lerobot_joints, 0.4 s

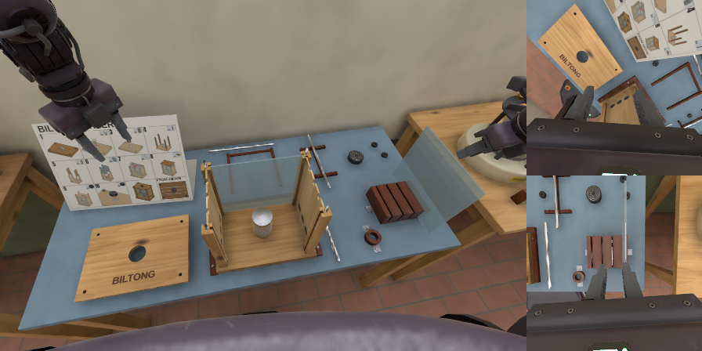R joints 124 90 -117 91 -77 4 -98, 474 -526 310, 33 7 -94, 18 -98 -1, 22. L joints 138 44 -137 99 -75 31 -169, 496 290 374, 0 0 -100, 82 -57 0, 59. Torso joints 762. Base. Head -4 54. Camera 128 -7 743, 58 -4 -81, -7 -100 0
{"right_j1.pos": 123.8, "right_j2.pos": 89.6, "right_j3.pos": -117.0, "right_j4.pos": 90.8, "right_j5.pos": -77.1, "right_j6.pos": 3.7, "right_j7.pos": -98.3, "right_grip.pos": 20, "left_j1.pos": 138.3, "left_j2.pos": 43.7, "left_j3.pos": -137.2, "left_j4.pos": 99.3, "left_j5.pos": -74.7, "left_j6.pos": 30.6, "left_j7.pos": -169.1, "left_grip.pos": 53, "t1.pos": 761.6, "forward.pos": 0.0, "left.pos": 0.0, "turn_left.pos": 0.0, "pan.pos": -3.9, "tilt.pos": 54.0}

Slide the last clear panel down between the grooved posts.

{"right_j1.pos": 122.7, "right_j2.pos": 88.2, "right_j3.pos": -116.5, "right_j4.pos": 86.5, "right_j5.pos": -76.0, "right_j6.pos": 3.2, "right_j7.pos": -97.5, "right_grip.pos": 20, "left_j1.pos": 138.4, "left_j2.pos": 43.7, "left_j3.pos": -137.3, "left_j4.pos": 99.3, "left_j5.pos": -74.7, "left_j6.pos": 30.6, "left_j7.pos": -169.1, "left_grip.pos": 53, "t1.pos": 761.6, "forward.pos": 0.0, "left.pos": 0.0, "turn_left.pos": 0.0, "pan.pos": -3.9, "tilt.pos": 54.0}
